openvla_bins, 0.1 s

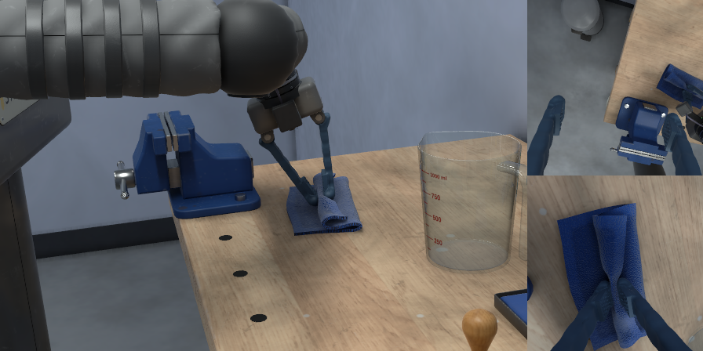R 81 25 1247, 37 88 30, 93 -35 -12, 5. L 4 -314 1391, 7 95 32, 29 29 -91, 124. Camera 1336, -7 -94 -32

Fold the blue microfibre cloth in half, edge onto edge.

128 128 128 128 128 128 61 128 128 128 128 128 128 255
